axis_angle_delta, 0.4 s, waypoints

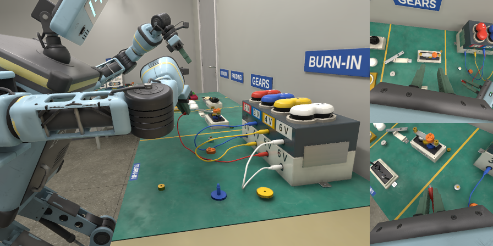R 518 140 128, 36 46 -81, 80 -61 1, 11. L 569 353 316, 53 -9 -84, -16 -99 0, 31. Base. Camera 448 -706 333, 7 96 -29, 99 -10 -8

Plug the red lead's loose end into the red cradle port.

right position: 8.5 -4.6 2.0; rotation: -0.05 0.04 -1.00 26.3; gripper: 0.0
left position: 0.0 0.0 0.0
base: 0.0 0.0 0.0
